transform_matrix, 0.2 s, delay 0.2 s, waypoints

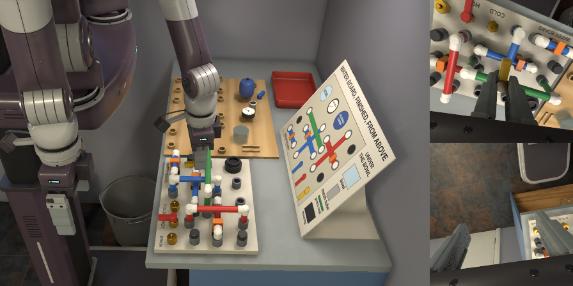R 94 -382 247, 0 0 -100, 0 100 0, 94. L 316 -144 149, 0 2 -100, -16 99 2, 17. Base. Camera 322 -905 828, 3 77 -63, 100 -1 4
right matrix: -1.000 0.000 -0.001 0.094 0.000 1.000 0.000 -0.382 0.001 0.000 -1.000 0.247; gripper: 0.094
left matrix: -0.987 -0.161 0.003 0.316 -0.161 0.987 0.022 -0.144 -0.007 0.021 -1.000 0.149; gripper: 0.017
base: 0.000 0.000 0.000

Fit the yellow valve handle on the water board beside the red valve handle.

right matrix: -1.000 0.000 -0.001 0.094 0.000 1.000 0.000 -0.381 0.001 0.000 -1.000 0.247
left matrix: -0.999 -0.034 0.005 0.265 -0.034 0.999 0.010 -0.253 -0.005 0.009 -1.000 0.109; gripper: 0.000
